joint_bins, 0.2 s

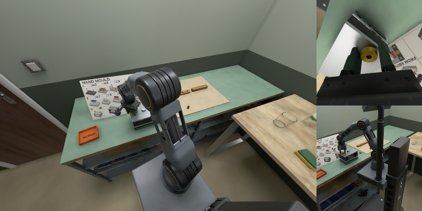R joints -9 22 107 0 51 -123, 488 72 136, -1 0 -100, 74 67 0, 39. Torso joints 529. Base. Head -28 48. Camera 10 130 696, 59 -31 -74, -47 -88 0

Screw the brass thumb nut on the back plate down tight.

127 129 127 127 129 38 54 128 128 128 128 128 128
